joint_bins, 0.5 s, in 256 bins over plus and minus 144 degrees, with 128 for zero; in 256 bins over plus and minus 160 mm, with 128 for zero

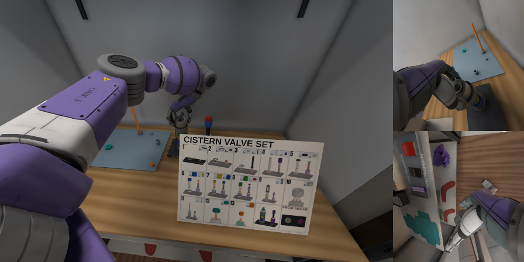R joints -22 30 -10 103 -100 42 -117, 140 -108 677, 11 99 -12, 17 -14 -97, 96, tips 15 -12 123, 21 106 124, 4 106 125, -13 107 122. L joints 126 40 -116 59 90 -112 150, 531 402 1006, -1 -1 -100, 72 -69 0, 55, tips 15 -11 124, 23 -82 126, 6 -81 126, -10 -40 66. Torso joints 443. Base. Head 35 37. Camera 153 49 1341, 65 46 -61, 57 -82 0

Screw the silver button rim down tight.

128 128 128 128 128 128 128 255 128 128 128 128 128 128 128 128 128 128 128 128 128 128 128 127 128 128 128 121 128 124 128 128 132 128 128 132 128 128 128 128 128 128 128 128 128 128
